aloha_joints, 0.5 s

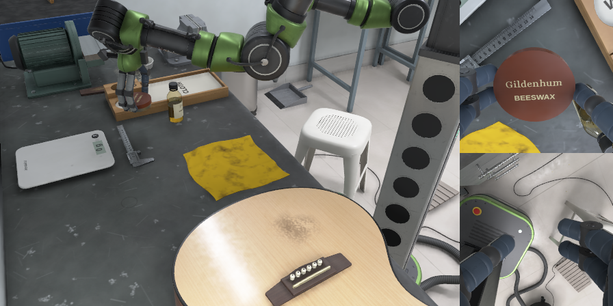R joints -28 -10 113 33 -101 88, 358 -29 73, 16 -6 -99, 56 -81 14, 40, tips 0 -29 146, 12 28 147, -12 28 147. L joints 27 17 87 41 -106 92, 536 377 110, 0 0 -100, 31 -95 0, 66, tips 0 41 145, 12 -42 146, -12 -42 146. Torso joints 754. Base. Camera -212 1029 650, 46 -66 -60, -82 -57 0
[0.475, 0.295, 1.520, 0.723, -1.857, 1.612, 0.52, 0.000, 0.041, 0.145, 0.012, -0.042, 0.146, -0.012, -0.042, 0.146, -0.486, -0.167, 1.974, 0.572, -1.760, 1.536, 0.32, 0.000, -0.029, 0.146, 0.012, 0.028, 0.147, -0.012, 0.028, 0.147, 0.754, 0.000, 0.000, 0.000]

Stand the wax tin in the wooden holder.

[0.309, 0.576, 1.009, 0.685, -1.697, 1.430, 0.41, 0.000, 0.023, 0.142, 0.012, -0.027, 0.145, -0.012, -0.028, 0.144, -0.486, -0.169, 1.976, 0.572, -1.759, 1.537, 0.32, 0.000, -0.029, 0.146, 0.012, 0.028, 0.147, -0.012, 0.028, 0.147, 0.754, 0.000, 0.000, -0.001]
